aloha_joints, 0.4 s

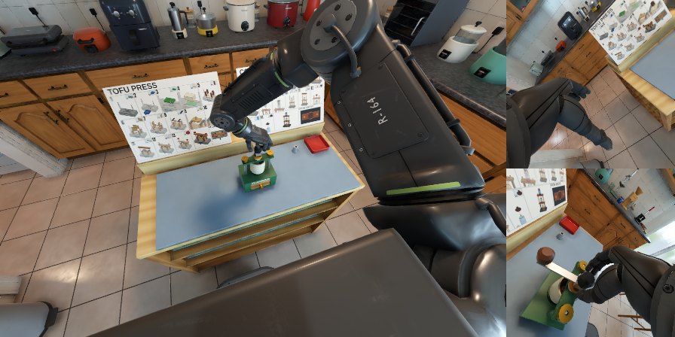R joints 114 7 -143 87 108 -81 158, 515 -159 1005, 0 0 -100, -11 -99 0, 35, tips 12 15 105, 20 63 105, 5 63 105, -8 33 55, -18 32 50. L joints 67 124 -59 121 106 -57 1, 325 489 1186, 0 0 -100, -100 0 0, 81, tips 13 10 103, 18 -89 104, 3 -89 105, -11 -90 102, -24 -88 86. Torso joints 804. Base. Head -17 54. Camera 122 -19 1464, 56 -17 -81, -29 -96 0
[1.176, 2.167, -1.025, 2.118, 1.853, -0.991, 0.025, 1.00, 0.013, 0.010, 0.103, 0.018, -0.089, 0.104, 0.003, -0.089, 0.105, -0.011, -0.090, 0.102, -0.024, -0.088, 0.086, 1.985, 0.128, -2.488, 1.524, 1.889, -1.415, 2.766, 0.44, 0.012, 0.015, 0.105, 0.020, 0.063, 0.105, 0.005, 0.063, 0.105, -0.008, 0.033, 0.055, -0.018, 0.032, 0.050, 0.804, 0.000, 0.000, 0.000, -0.299, 0.949]

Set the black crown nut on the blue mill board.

[1.176, 2.167, -1.025, 2.118, 1.853, -0.991, 0.025, 1.00, 0.013, 0.010, 0.103, 0.018, -0.089, 0.104, 0.003, -0.089, 0.105, -0.011, -0.090, 0.102, -0.024, -0.088, 0.086, 1.983, 0.130, -2.489, 1.526, 1.887, -1.413, 2.765, 0.44, 0.012, 0.015, 0.105, 0.020, 0.063, 0.105, 0.005, 0.063, 0.105, -0.008, 0.033, 0.055, -0.018, 0.032, 0.050, 0.804, 0.000, 0.000, 0.000, -0.298, 0.949]
